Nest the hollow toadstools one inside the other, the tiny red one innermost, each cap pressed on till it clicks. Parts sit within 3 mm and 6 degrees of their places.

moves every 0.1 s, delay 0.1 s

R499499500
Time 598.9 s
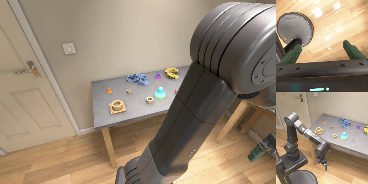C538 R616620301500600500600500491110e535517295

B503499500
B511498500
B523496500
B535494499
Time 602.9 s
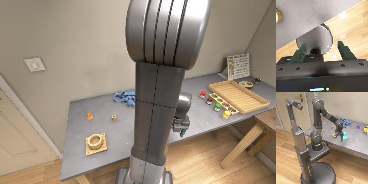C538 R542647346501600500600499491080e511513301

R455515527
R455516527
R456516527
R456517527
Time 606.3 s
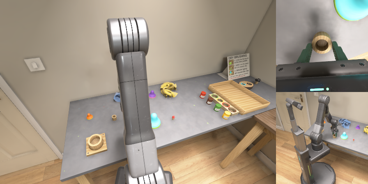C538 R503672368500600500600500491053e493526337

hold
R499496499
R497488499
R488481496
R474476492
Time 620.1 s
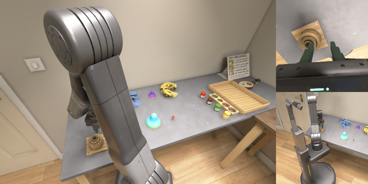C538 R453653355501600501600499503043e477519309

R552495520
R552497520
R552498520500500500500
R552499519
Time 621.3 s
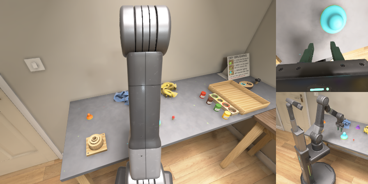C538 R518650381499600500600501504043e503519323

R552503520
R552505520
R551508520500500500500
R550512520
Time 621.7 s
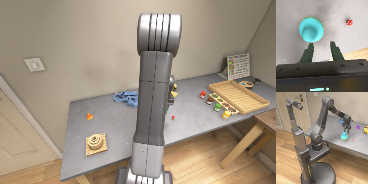C538 R540652389499600500600501504043e513523332

R547517518
R539523515
R530527511
R517524506
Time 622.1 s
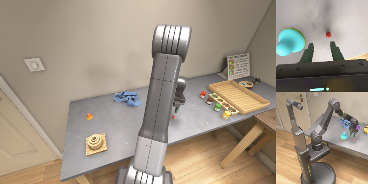C538 R558660396499600500600501504043e524531344

R507518502
R501509500
hold
hold
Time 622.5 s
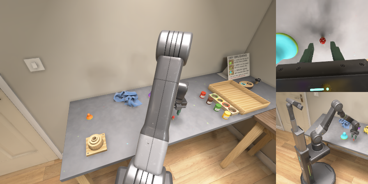C538 R562667398499600500600501504043e528536350

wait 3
R499499499
R498499499
hold
hold
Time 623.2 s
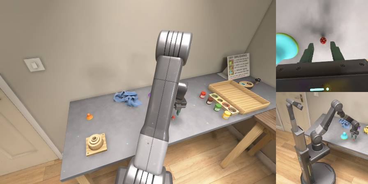C538 R561667398499600500600501504043e528536350

hold
R501508499500501499500
R502515499
R501517499
R501513499
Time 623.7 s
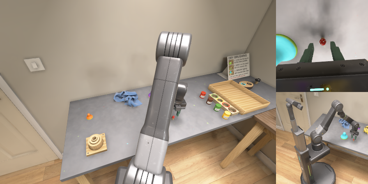C538 R562670397500600500600500503043e529538352

R500507498
hold
hold
R499499500500500500472
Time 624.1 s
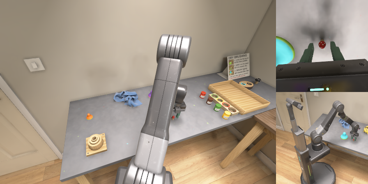C538 R562674397500600500600500503043e530540354

hold
hold
hold
hold
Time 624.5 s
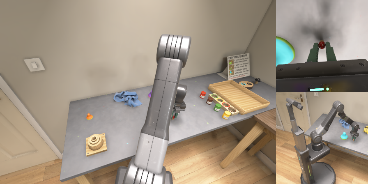C538 R562674397500600500600500503018e530540354

hold
R499498499
R499490499
R498479498
R492465496
R484455493
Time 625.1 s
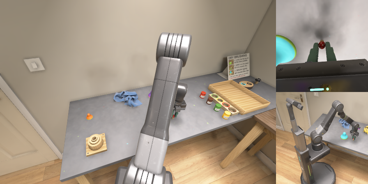C538 R562670397500600500600500503018e528538351

R474454489
R464459486499500500500
R457467484
R453475482
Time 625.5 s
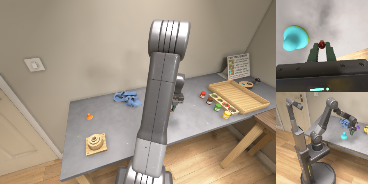C538 R551651393500600500600499503018e519526337

R450481480
R448485479
R448490479
R447493479
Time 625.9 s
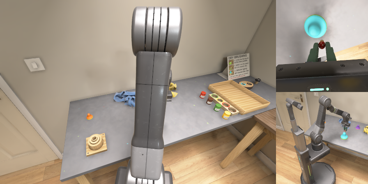C538 R531642385501600500600499503018e509519323

R447495479
R447497479
R447500479
R446501479
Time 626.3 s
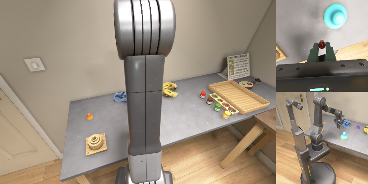C538 R508640377501600500600499503018e502515312

R446502479
R447503480
R447505480
R447506479
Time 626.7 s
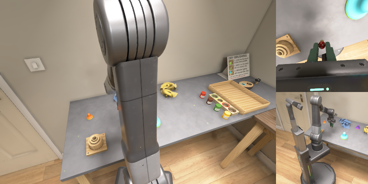C538 R485641368501600500600499503018e496514306

R447506479
R447507480
R446508480
R447508480
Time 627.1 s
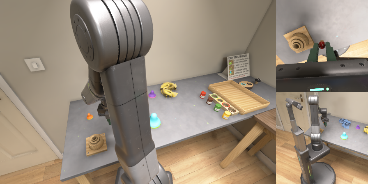C538 R463643359501600500600499503018e489515305

R451510481
R458512484
R471514490
R484513495
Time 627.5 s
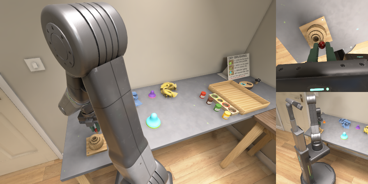C538 R443648351501600500600499503018e479517305

R494508498
hold
hold
hold
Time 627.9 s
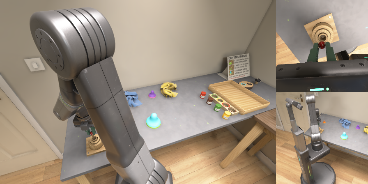C538 R438651350500600500600500503018e474519307

R501500500500499500500
hold
R502503500
R503508501
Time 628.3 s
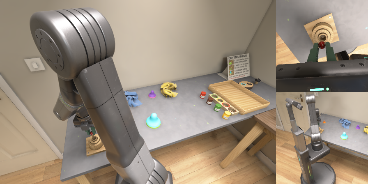C538 R438651350500600500600500503018e474519307

R503512501
R502512500
R501512500
R501514500
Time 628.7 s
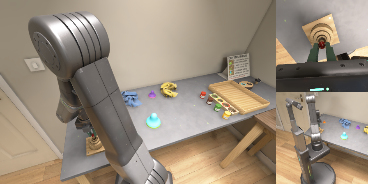C538 R439656350500600499600500503018e471521309

R501514500
R501511499
R501506499
hold
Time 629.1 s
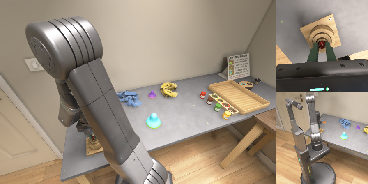C538 R439662350500600499600500503018e467523312

R501500500
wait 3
R501500500500500500515
R501500500500500500513
hold
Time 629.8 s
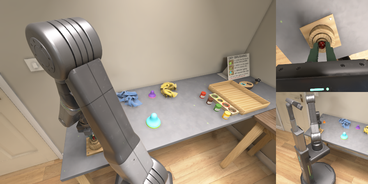C538 R439662350500600499600500503018e466523313

hold
R501495499
R501486499
R499481504
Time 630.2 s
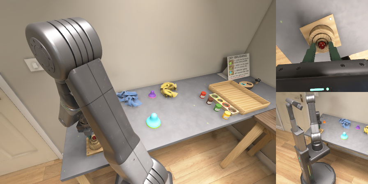C538 R439662350501600499600499503033e467523312

R496480511
R489485522500500500505
R483492535
R479499545500500500511
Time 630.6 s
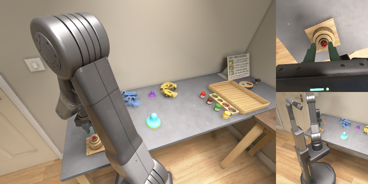C538 R436654355500600500600500504031e470521311

R477503548
R477505548501500500514
R477507548
R478509547
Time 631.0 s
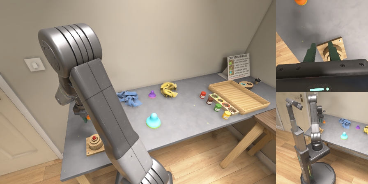C538 R427655375501600499600499504031e463529323

R478511547
R479514543
R482519537
R488520526
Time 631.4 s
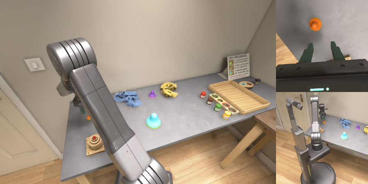C538 R417660395501600500600499504045e454540336

R494517513
R498510504
hold
R500500499
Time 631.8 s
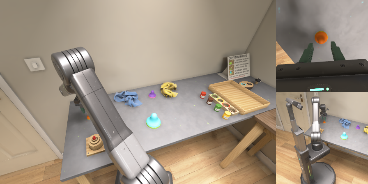C538 R413667402501600500600499504045e450548342

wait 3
R501499499
R502499499
R503499499
hold
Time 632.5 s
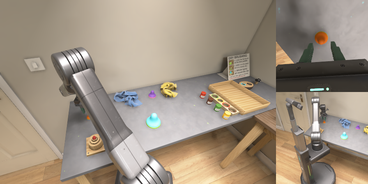C538 R413668402501600500600499504045e450548342

hold
hold
R498506499500501501500
R497513499
R498515499
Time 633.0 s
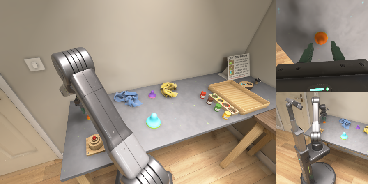C538 R413668402500600500600500503045e449548343

R499512499
R500506499
R501502499
hold
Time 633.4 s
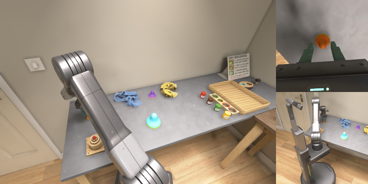C538 R412674402500600500600500503045e447551344

hold
R501498499500500500465
hold
hold
hold
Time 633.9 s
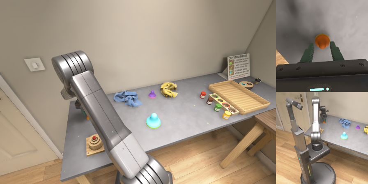C538 R412674402500600500600500503031e447551344

hold
hold
R501499499
R501491497
R503480494
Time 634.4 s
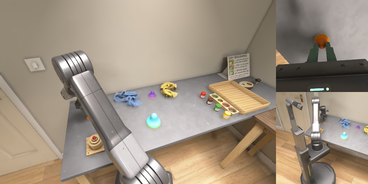C538 R412673402500600500600500503019e447551344

R510470482
R516466469
R521468459
R523473455
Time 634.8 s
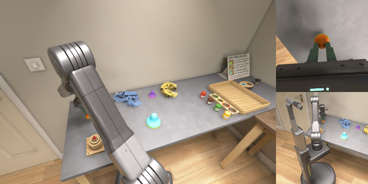C538 R417661393499600500600501503019e453541337

R525477452
R525480451
R525482451
R525483452
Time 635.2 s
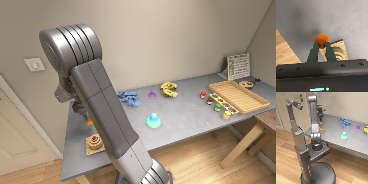C538 R427652373500600500600500503019e463528322

R524487454
R522492459
R515499471
R509504483
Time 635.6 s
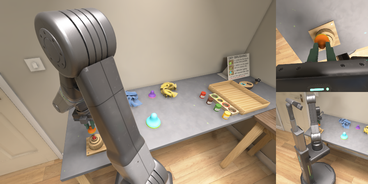C538 R437647355500600500600500503019e474519309

R504504493
hold
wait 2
R501500500
hold
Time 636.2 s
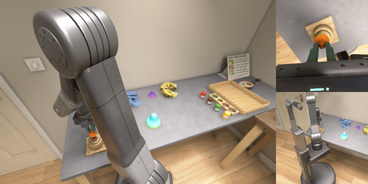C538 R438649352500600500600500503018e476518307

R501501501
hold
hold
hold
R503505496
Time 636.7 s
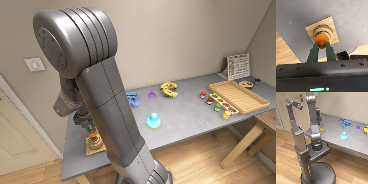C538 R438649352500600500600500503018e475519307

R504512492
R503515493
R502515497
R501514500
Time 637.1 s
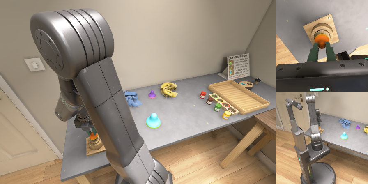C538 R439653350500600500600500503018e473520308

R501512500
R501510500
R502508499
R501508499
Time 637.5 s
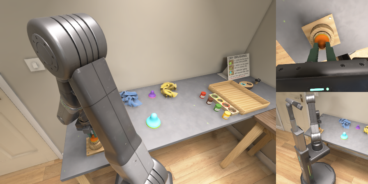C538 R439658350500600500600500503018e469522310

hold
R501504500
R501500500
R502499500
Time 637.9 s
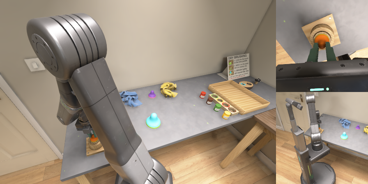C538 R439658350500600500600500503018e469521310

hold
hold
R501500499
R501500499500500500515
hold
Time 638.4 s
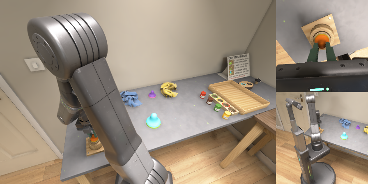C538 R439658350500600500600500503018e470521310

hold
hold
R501498500
R501491500
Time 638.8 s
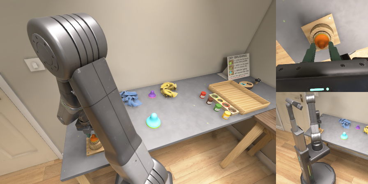C538 R439658350500600500600500503033e470521310

R502483501
R507480507
R513482516
R523488528
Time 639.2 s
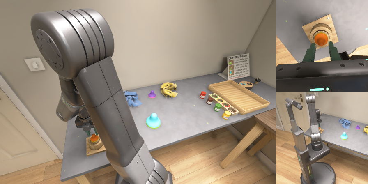C538 R440652351500600500600500503033e475519308

R531494538500499500505
R535499542
R535502543501499500509
R536504543
